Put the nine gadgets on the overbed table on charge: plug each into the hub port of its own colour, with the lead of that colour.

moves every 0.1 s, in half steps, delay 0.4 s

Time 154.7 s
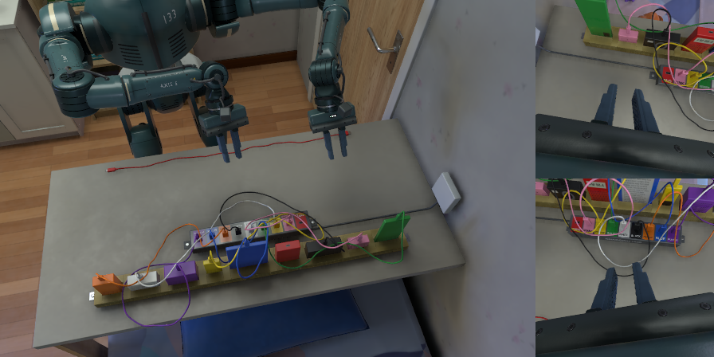C558 R472719403517585450413489451023e393665408 L542719405521583449402516486023e542670507

R418516517514482528500 L517518549525524486500
R420516519513480526500 L517518549526522484500
R421518517514480525500 L517518549528522486500
R420518516516482526500 L515520549528524486500
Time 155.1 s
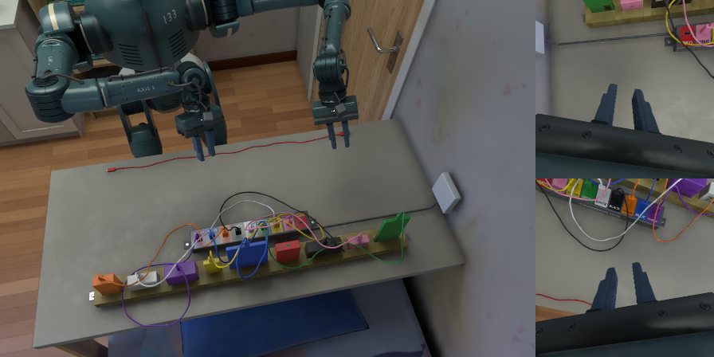C558 R454722407507592461424480438023e381664404 L545723416523590462404527508023e542671511

R420518516516482526500 L515522549525524486500
R420518519514482525500e458502495 L516522548525522486500e499500514
R420520519514482525500 L516524548526522484500
R421520517514480525500 L515524546526524484500
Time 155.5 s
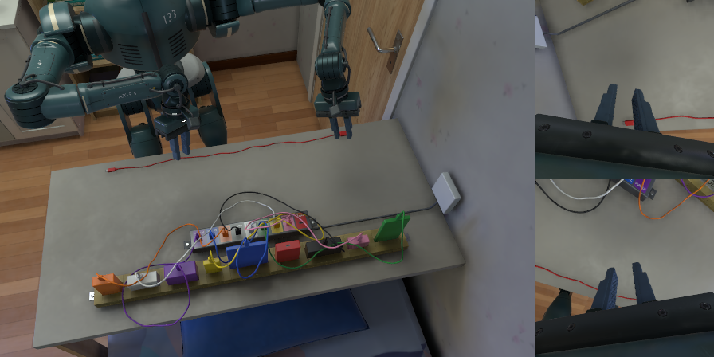C558 R437726411495596471439474425023e371665401 L549727427527593476411533530023e542672515

R423522516514480525500 L515526546526524487500
R423524516513482526500 L513526545526522487500
R423526516513482526500 L513530545526522484500
R424528518514482525500e472498501 L514532542526524484500
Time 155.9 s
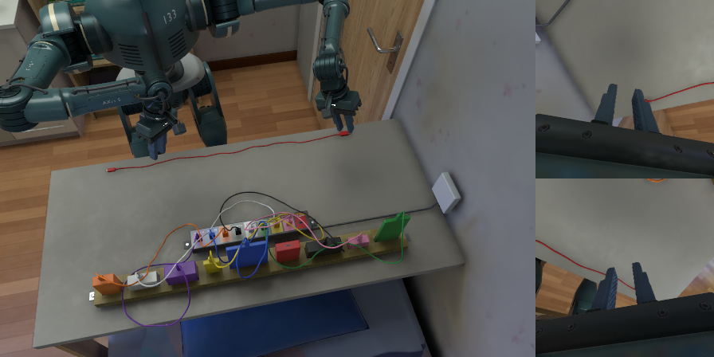C558 R419730415481596480456473414023e361666400 L552732438534593488422535552023e542673518

R424530518514480525500e479486503 L512534540525524486500e498518510
R426532516514480525500e481498503 L512536540525522486500e501522507
R428536516514482525500 L511540536528522486500e503522503
R431540517514482525500 L510542529526524484500e501514499
